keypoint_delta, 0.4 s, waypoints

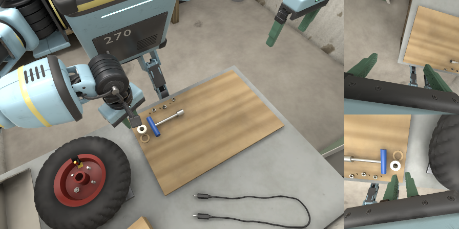R -142 523 271, 1 100 1, -67 1 -74, 18. L 308 375 462, 0 100 0, -87 0 -49, 110. Base. Camera 620, -3 87 49, 100 3 0

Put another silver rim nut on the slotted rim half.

R551533572478499512523499493 L500500500
